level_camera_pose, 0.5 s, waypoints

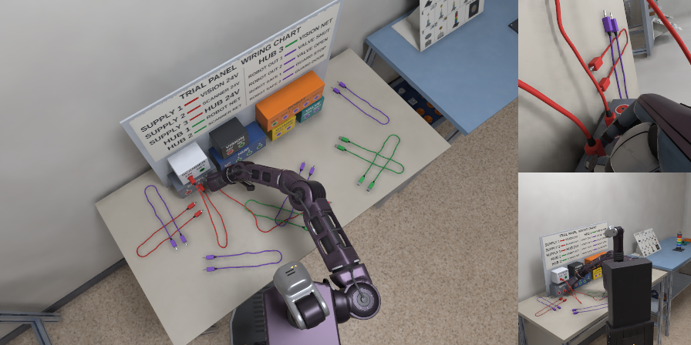R -185 1277 491, -31 83 47, -81 3 -58, 3, tips 15 28 104, 13 49 105, 5 37 53, -8 36 47, -19 35 43. Base. Camera 1322, -1 92 38, 100 1 0
R454819373469583547419503442003t500500500i500500500m500500500r500500500l500500500 B500500500

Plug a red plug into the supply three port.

R454819373462573557418503442000t498509497i501492497l501499501
